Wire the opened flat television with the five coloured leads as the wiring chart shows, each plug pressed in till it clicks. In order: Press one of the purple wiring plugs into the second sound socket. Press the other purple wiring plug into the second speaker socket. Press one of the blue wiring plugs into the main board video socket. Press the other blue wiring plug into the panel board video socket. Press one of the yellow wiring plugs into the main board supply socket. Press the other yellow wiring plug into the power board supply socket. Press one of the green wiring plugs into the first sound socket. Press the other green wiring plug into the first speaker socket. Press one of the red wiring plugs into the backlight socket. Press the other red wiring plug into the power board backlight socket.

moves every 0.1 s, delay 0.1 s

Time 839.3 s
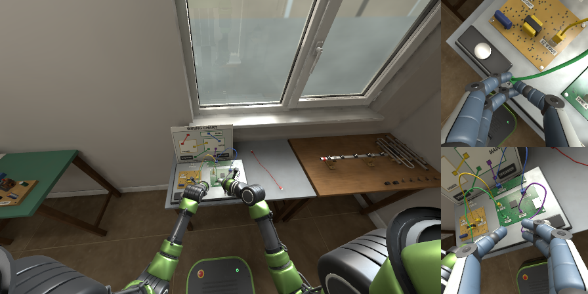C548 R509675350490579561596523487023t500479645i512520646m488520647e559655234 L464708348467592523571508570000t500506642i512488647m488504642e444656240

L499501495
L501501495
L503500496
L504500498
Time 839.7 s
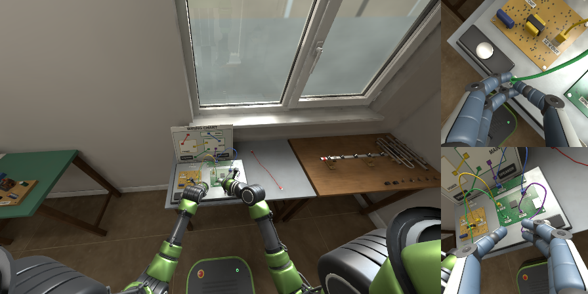C548 R509675350490579561596523487023t500479645i512520646m488520647e559655234 L463709347468592523571508570000t500506642i512488647m488504642e444656239

L504500500
L503501502
L501501503
L499501503
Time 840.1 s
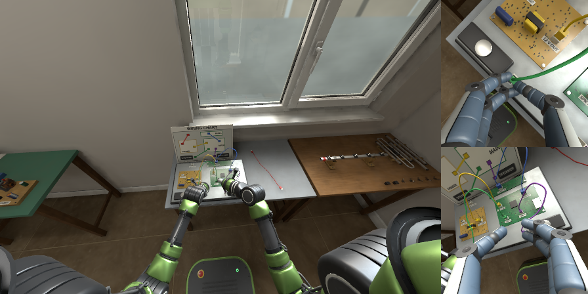C548 R509675350490579561596523487023t500479645i512520646m488520647e559655234 L464709348467592523571508570000t500506642i512488647m488504642e444656240

L497501502
L496501501
R500500499 L496502499
L497502497
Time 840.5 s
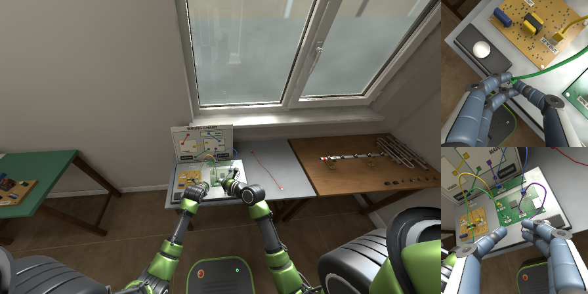C548 R509675350490579561596523487023t500479645i512520646m488520647e558655234 L464709349467592523571508570000t500506642i512488647m488503642e444656241

L498502496
L500502495
L501502496
L502502497
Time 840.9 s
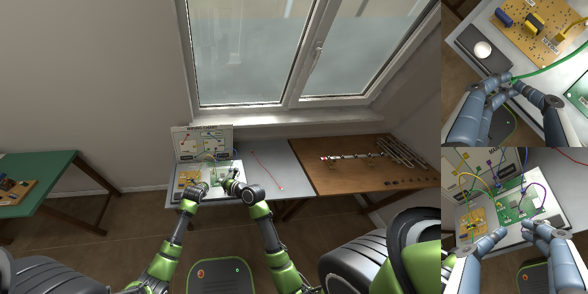C548 R509675350490579561596523487023t500479645i512520646m488520647e558655234 L464709348468592524571507570000t500506642i512488647m488503642e444656240

L501503499
L501503500
hold
L500503499
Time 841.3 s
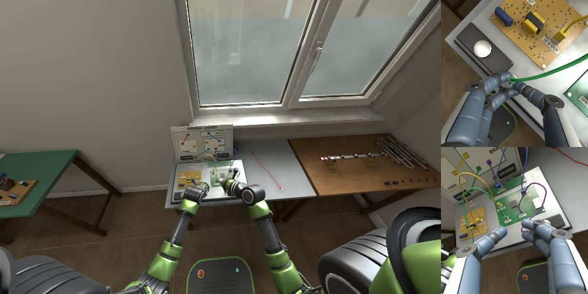C548 R509675350490579561596523487023t500479645i512520646m488520647e559655234 L464710348467591524571508570000t500505642i512488647m488503642e444656240

hold
Lt500478487i500529485
hold
hold
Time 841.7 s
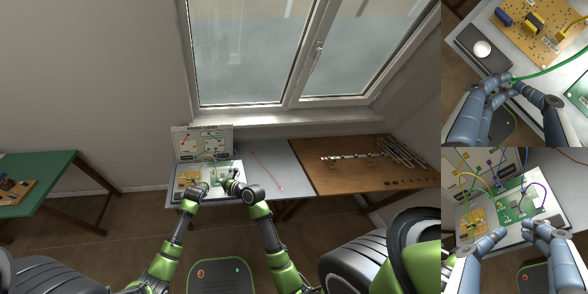C548 R509675350490579561596523487023t500479645i512520646m488520647e559655234 L464710348467591524571508570000t500505642i512488647m488503642e444656240

L500504498
L500505498
L500507498
L500508497
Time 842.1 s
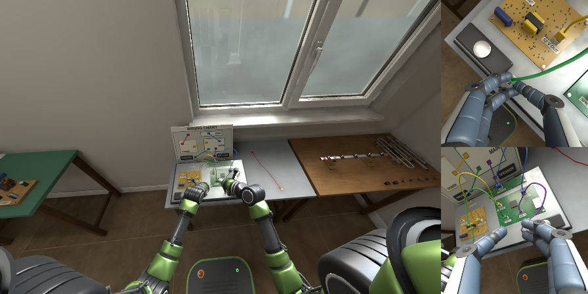C548 R509675350490579561596523487023t500479645i512520646m488520647e559655234 L464710348467591524571507570000t500505642i512488647m488503642e444656240

L500509497
L500509497
L500509498
hold
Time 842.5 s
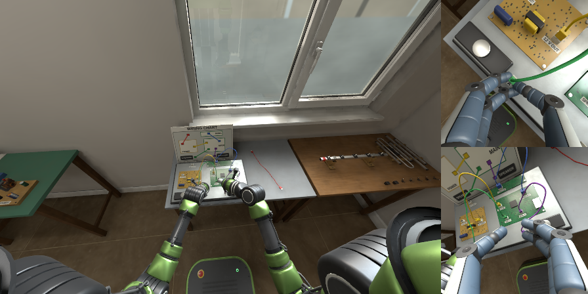C548 R509675350490579561596523487023t500479645i512520646m488520647e558655234 L464710348467591524571507570000t500505642i512488647m488503642e444656240

L500508498
hold
hold
L500503498t500489494i500516493m500506496
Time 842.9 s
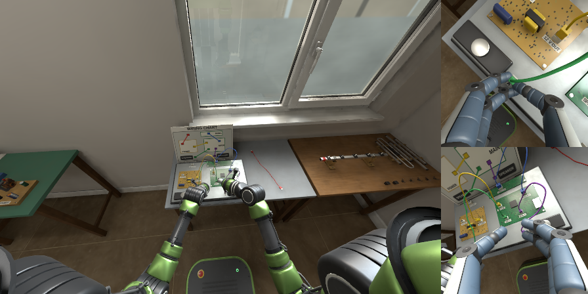C548 R509675350490579561596523487023t500479645i512520646m488520647e559655234 L464711348467591524571507570000t500505641i512488648m488503642e444656240

L500501498t500499500i500501500m500501500
L500499498t500501500i500499500m500499500
L500497498t500502500i500498500m500498500
Lt500503500i500497500m500497500
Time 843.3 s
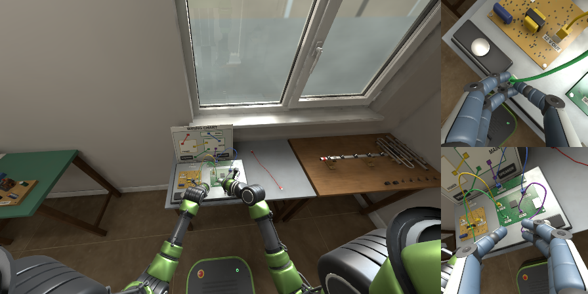C548 R509675350490579561596523487023t500479645i512520646m488520647e559655234 L464711348467592523571508570000t500507642i512485648m488501642e444656240

Lt500509501i500494499m500487502
Lt500510502i500494498m500483503
Lt500509503i500496499m500484504
L500499500i500499499
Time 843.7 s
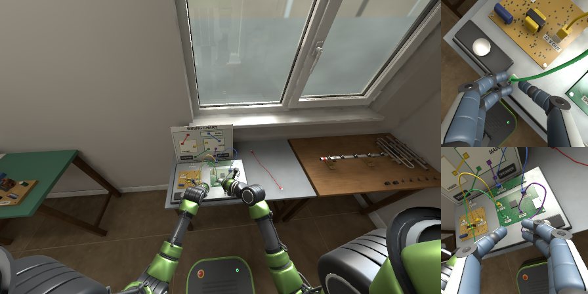C548 R509675350490579561596523487023t500479645i512520646m488520647e559655234 L464711347467592523571508570017t500517644i512479647m488486645e444656240

Lt500503501m500494501
Lt500502500i500501500
Lt500502500m500498500
L499498498
L499489494
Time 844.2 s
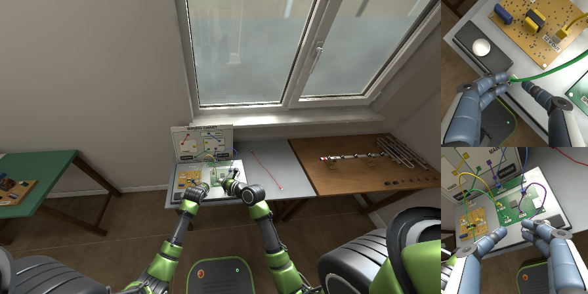C548 R509675350490579561596523487023t500479645i512520646m488520647e559655234 L464710348467592523571508570023t500521645i512480647m488480646e444656240

L498479487
L496467475
L493459464500501500500
L488457456501503499500
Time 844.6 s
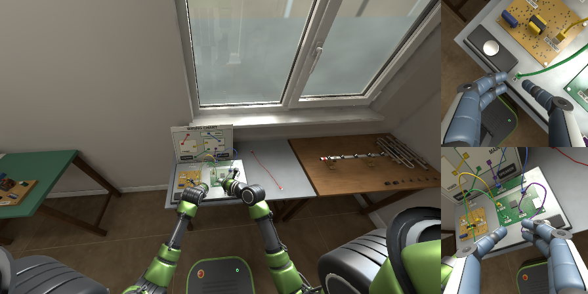C548 R509675350490579561596523487023t500479645i512520646m488520647e559655234 L463702342468592524572507569024t500521645i512480647m488480646e442656234

L483457454502507497500
L480462461504512496500
L480467471505516494500
L483472483508519494500
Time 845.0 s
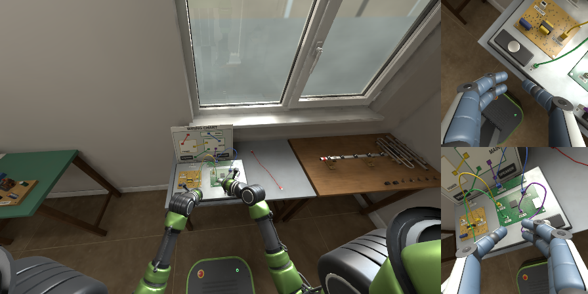C548 R509675350490579561596523487023t500479645i512520646m488520647e559655234 L459691331473592528577503564024t500521645i512480647m488480646e439655223

L487475491510519493500
L490477497513518494500
L492477501515516494500
L492478504516514494500
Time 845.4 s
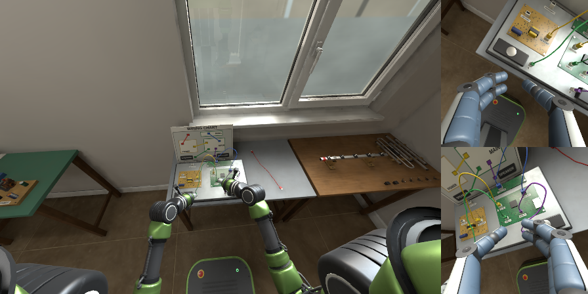C548 R509675350490579561596523487023t500479645i512520646m488520647e559655234 L455683328486590542588491547024t500521645i512480647m488480646e442652213

L492480505516512494500
L493482506515509495500
L494485505512506497500
L496490504508504498500
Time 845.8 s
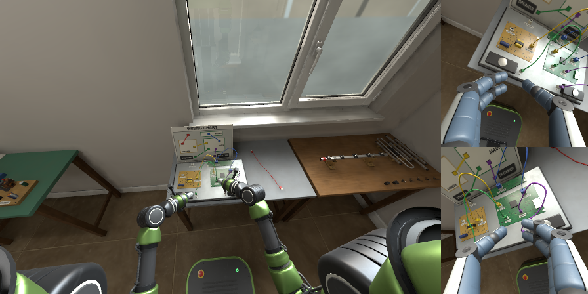C548 R509675350490579561596523487023t500479645i512520646m488520647e559655234 L453677330499581559592479532024t500521645i512480647m488480646e448651208

hold
hold
L500499500501500500500
hold
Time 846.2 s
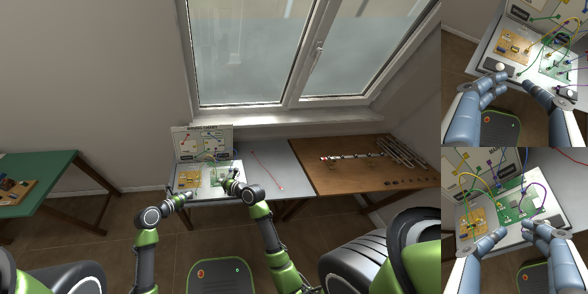C548 R509675350490579561596523487023t500479645i512520646m488520647e559655234 L452675331500579562593477529024t500521645i512480647m488480646e449651208

hold
B500499500
B500492500
B500480500
B500465500
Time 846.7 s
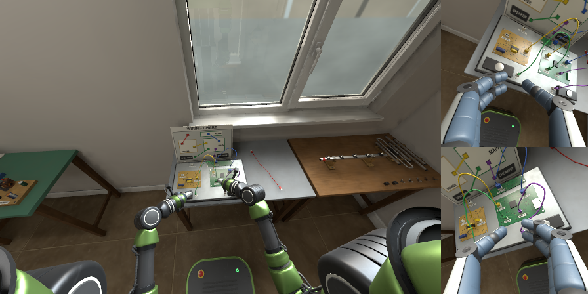C548 R510675350490579561597522487023t500479645i512520646m488520647e561655234 L453676331501578562593476529024t500521645i512480647m488480646e451651208

B501452501
B501443501
L504499499 B501438501
B500438500
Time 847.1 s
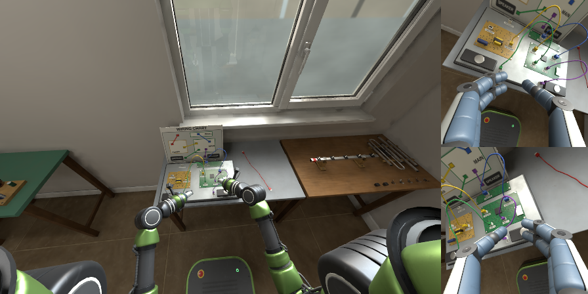C548 R509675350490579561596523486023t500479645i512520646m488520647e558655234 L452675331500579562593477529024t500521645i512480647m488480646e448651207

B501441500
B501448501
B501458501
B500471500
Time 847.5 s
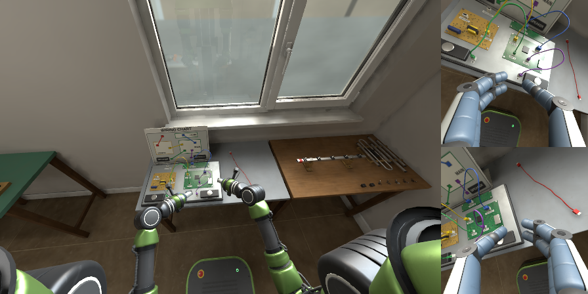C548 R508675350489579561596523487023t500479645i512520646m488520647e557655234 L451675331500579562593477529024t500521645i512480647m488480646e447651207

B500486500
hold
hold
hold
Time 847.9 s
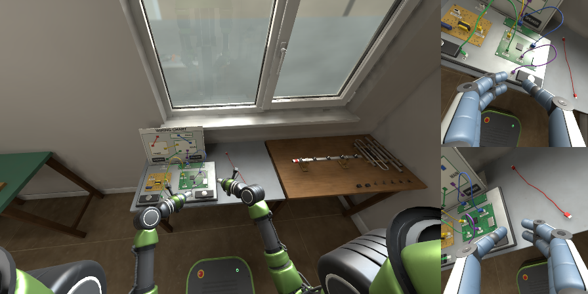C548 R508675350490579561596523487023t500479645i512520646m488520647e558655234 L451675331500579562593477529024t500521645i512480647m488480646e449651207

hold
hold
hold
hold
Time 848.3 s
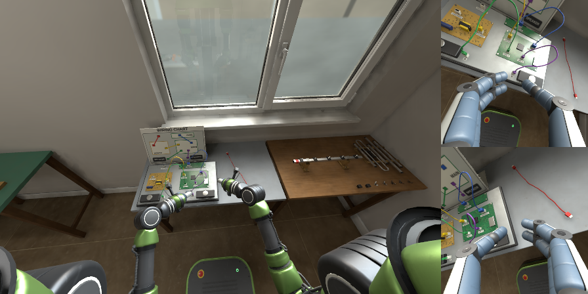C548 R509675350490579561596523487023t500479645i512520646m488520647e558655234 L452675331500579562593477529024t500521645i512480647m488480646e449651207

hold
hold
Rt500498501i500502501m500502501
Rt500488504i500512504m500513504
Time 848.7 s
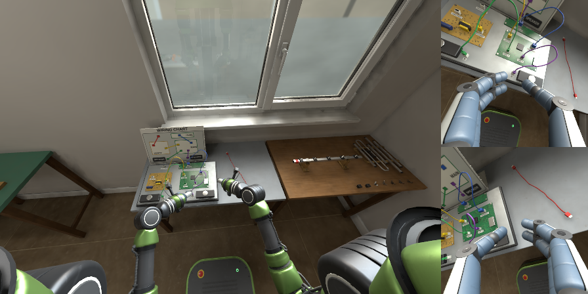C548 R509675350490579561596523487023t500479645i512520646m488520647e559655234 L452675331500579562593477529024t500521645i512480647m488480646e449651207

Rt500472505i500528505m500531505
Rt500456501i500545501m500540501
Rt500459496i500537497m500537496
Rt500473495i500527495m500527495
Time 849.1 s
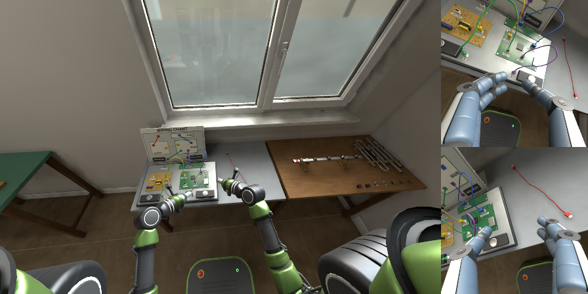C548 R509675350490579561596523487094t500443650i512555652m488554651e559655234 L452675331500579562593477529024t500521645i512480647m488480646e449651207

Ri500513496
hold
hold
R505501500501498497500t500507500i500494500m500493500
